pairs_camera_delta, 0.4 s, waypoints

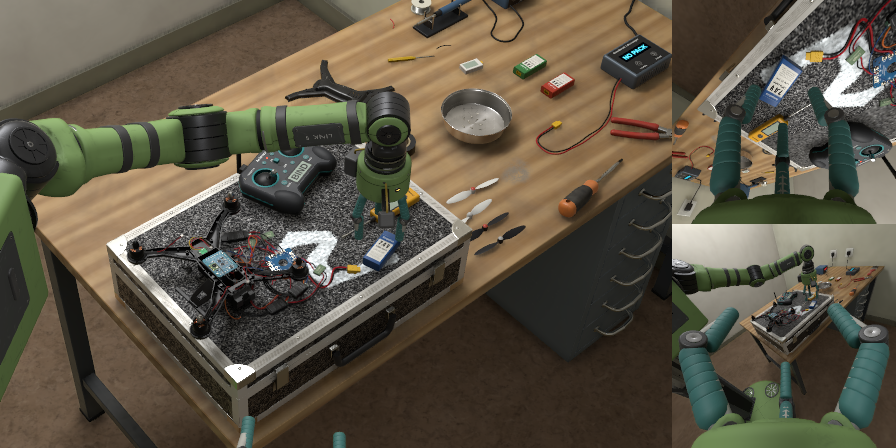R -52 239 1229, 2 -68 73, 96 -18 -20, 102. L 70 2 1815, -3 68 73, -88 33 -35, 62. Camera 2250, 3 -68 -73

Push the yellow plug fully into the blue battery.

R: position x=+0 y=+0 z=+0 grip=+1 | L: position x=-1 y=+32 z=+37 rotation rx=+0.2 ry=-0.3 rz=+0.3
